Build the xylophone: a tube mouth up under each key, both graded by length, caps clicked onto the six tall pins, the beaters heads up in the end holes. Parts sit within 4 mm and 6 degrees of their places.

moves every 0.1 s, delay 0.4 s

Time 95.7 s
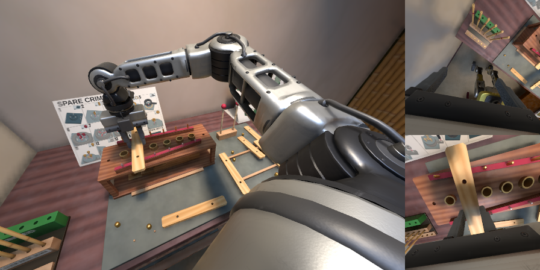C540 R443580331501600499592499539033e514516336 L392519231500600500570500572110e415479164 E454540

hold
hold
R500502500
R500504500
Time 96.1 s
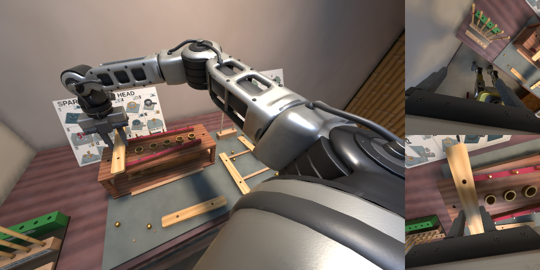C540 R431582330501600500592499540033e502519331 L392519231500600500570500572110e415479164 E454540

R500506500
R501508500
R501510500
R500511500
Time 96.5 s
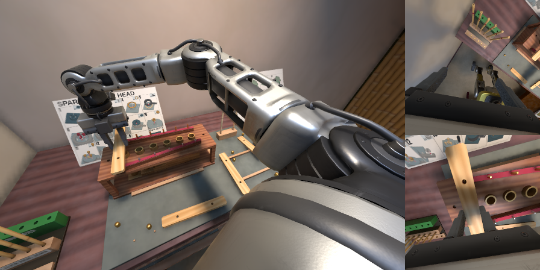C540 R431582330500600500592500540033e502519331 L392519231500600500570500572110e415479164 E454540

R500510500
R500509500
R500506500
hold
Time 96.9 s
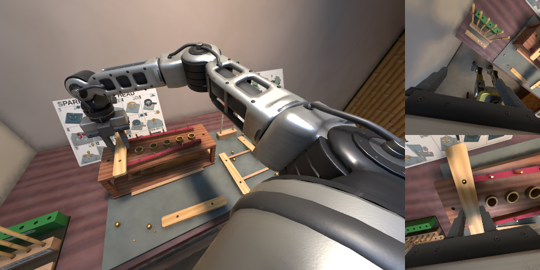C540 R431585330501600500592500540033e502520331 L392519231500600500570500572110e415479164 E454540

hold
R500500500500500500510
R500500500500500500509
hold
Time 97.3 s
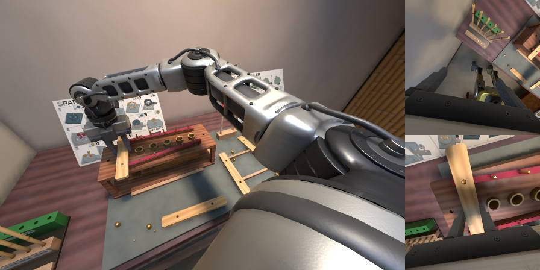C540 R431589330501600500592500540033e502522331 L392519231500600500570500572110e415479164 E454540

hold
R500498500
R502486499500498500500
R506474497500495500500
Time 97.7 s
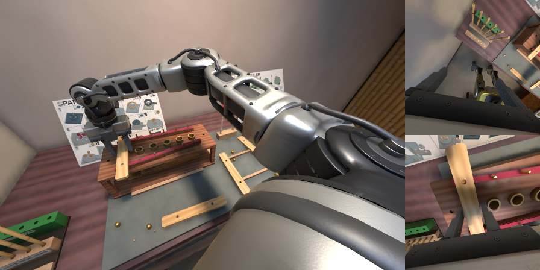C540 R431589330501600500592500540042e502522331 L392519231500600500570500572110e415479164 E454540

R518473489500489501500
R530481482499484502504e531485512
R536491480498482501500e534489512
R535500481498482501500
R532506481498481501500
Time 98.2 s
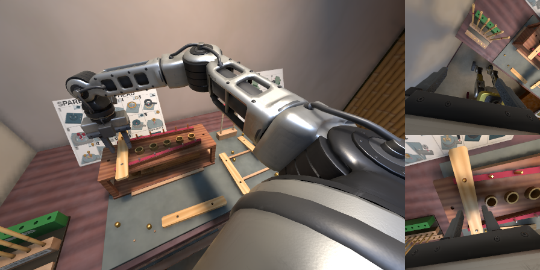C540 R432585330500600500591500542042e504519332 L392519231500600500570500572110e415479164 E454540

R530507483498481501500
R528509484498482501500
R527511484498482501500
R526513485498481501500
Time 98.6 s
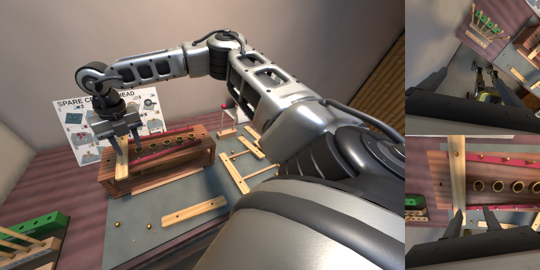C540 R444578323498600498579502561046e517515337 L392519231500600500570500572110e415479164 E454540

R525514486497481501500
R524515486497482500500
R523516487498482500500
R523518487498482500500
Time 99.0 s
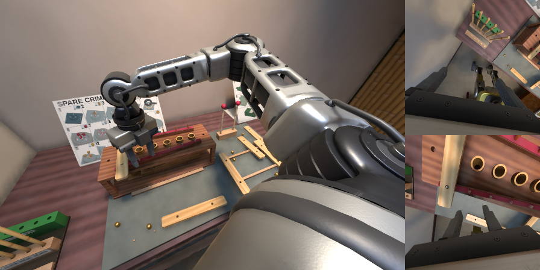C540 R458582314497600495556506583046e528517340 L392519231500600500570500572110e415479164 E454540

R523519488498481500500
R523521487498481500500e511508501
R523522487497482500500e512507501
R524524487497482500500
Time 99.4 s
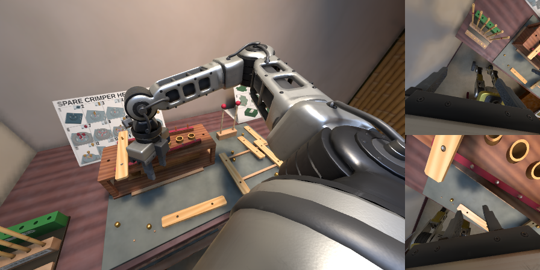C540 R469589308498600491531509595046e535521341 L392519231500600500570500572110e415479164 E454540

R525525487498482500500
R528528486498482499500
R529530484498482499500
R525527487498486500500
